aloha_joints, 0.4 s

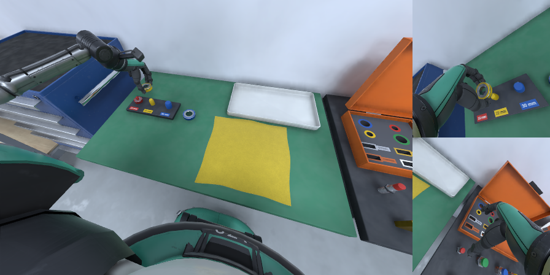R joints 40 120 -40 124 97 -37 20, 421 -426 184, 0 0 -100, 100 0 0, 96, tips 15 -12 123, 24 105 124, 6 106 125, -10 40 66, -21 39 60. L joints 54 79 -47 102 63 -58 33, 544 416 113, 1 -1 -100, -99 -13 -1, 39, tips 15 -17 125, 24 -71 126, 6 -71 126, -11 -43 55, -22 -42 51. Torso joints 229. Base. Head 16 49. Camera 134 22 467, 52 18 -83, 27 -96 -4
[0.946, 1.383, -0.829, 1.787, 1.107, -1.009, 0.581, 0.41, 0.015, -0.017, 0.125, 0.024, -0.071, 0.126, 0.006, -0.071, 0.126, -0.011, -0.043, 0.055, -0.022, -0.042, 0.051, 0.692, 2.096, -0.701, 2.157, 1.685, -0.643, 0.356, 1.00, 0.015, -0.012, 0.123, 0.024, 0.105, 0.124, 0.006, 0.106, 0.125, -0.010, 0.040, 0.066, -0.021, 0.039, 0.060, 0.229, 0.000, 0.000, 0.000, 0.278, 0.848]

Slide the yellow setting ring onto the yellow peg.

[0.930, 1.405, -0.833, 1.796, 1.112, -0.988, 0.588, 0.25, 0.016, -0.035, 0.121, 0.023, -0.062, 0.124, 0.006, -0.062, 0.123, -0.011, -0.044, 0.055, -0.021, -0.041, 0.051, 0.692, 2.097, -0.701, 2.158, 1.685, -0.642, 0.356, 1.00, 0.015, -0.012, 0.123, 0.024, 0.106, 0.124, 0.005, 0.106, 0.125, -0.010, 0.041, 0.066, -0.021, 0.039, 0.060, 0.229, 0.000, 0.000, 0.000, 0.276, 0.848]
